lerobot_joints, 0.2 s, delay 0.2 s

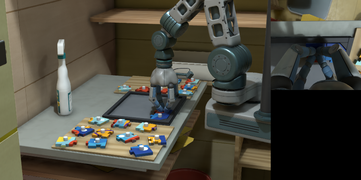R joints -84 90 7 137 0 36 -66, 341 136 37, 0 0 -100, 50 87 -1, 9, tips 0 -14 157, 14 0 157, 0 14 157, -14 0 157. Torso joints 549. Base. Camera -466 1528 614, 53 -79 -30, -83 -55 -2
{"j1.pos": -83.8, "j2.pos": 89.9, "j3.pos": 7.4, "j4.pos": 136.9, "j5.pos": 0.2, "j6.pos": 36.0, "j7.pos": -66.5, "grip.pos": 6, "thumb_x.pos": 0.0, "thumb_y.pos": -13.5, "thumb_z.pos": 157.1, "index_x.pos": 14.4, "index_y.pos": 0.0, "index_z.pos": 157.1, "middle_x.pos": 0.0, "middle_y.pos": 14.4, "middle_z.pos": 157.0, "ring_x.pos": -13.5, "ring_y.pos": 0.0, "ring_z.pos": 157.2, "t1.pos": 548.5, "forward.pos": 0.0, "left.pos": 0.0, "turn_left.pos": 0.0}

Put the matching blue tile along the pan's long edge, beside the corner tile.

{"j1.pos": -83.8, "j2.pos": 89.8, "j3.pos": 7.6, "j4.pos": 136.9, "j5.pos": 0.3, "j6.pos": 35.8, "j7.pos": -66.4, "grip.pos": 16, "thumb_x.pos": 0.0, "thumb_y.pos": -22.3, "thumb_z.pos": 157.3, "index_x.pos": 22.8, "index_y.pos": 0.0, "index_z.pos": 157.3, "middle_x.pos": 0.0, "middle_y.pos": 22.8, "middle_z.pos": 157.2, "ring_x.pos": -22.1, "ring_y.pos": 0.0, "ring_z.pos": 157.3, "t1.pos": 548.6, "forward.pos": 0.0, "left.pos": 0.0, "turn_left.pos": 0.0}
